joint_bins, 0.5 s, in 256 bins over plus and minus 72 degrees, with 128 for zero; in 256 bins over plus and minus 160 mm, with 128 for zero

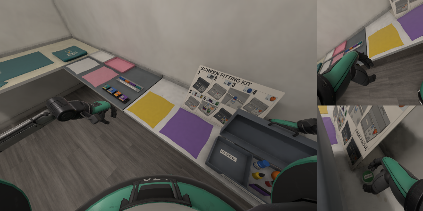R joints -16 59 22 65 93 -70 -36, 314 -593 61, -21 33 -92, 98 5 -21, 53, tips 15 13 124, 23 81 126, 6 81 125, -10 40 66, -21 39 60. L joints 3 68 -19 129 50 -56 21, 396 225 152, -1 -1 -100, -90 43 0, 27, tips 16 -26 125, 24 -67 125, 7 -68 126, -10 -41 66, -21 -40 59. Torso joints 352. Base. Camera 93 -4 605, 64 -3 -77, -5 -100 0

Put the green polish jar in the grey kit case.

132 127 125 124 128 129 125 129 128 131 128 128 126 128 128 126 128 128 128 128 128 128 128 128 128 128 128 128 128 128 71 128 128 128 128 128 128 128 128 128 128 128 128 128 128 128 128 128 128 128
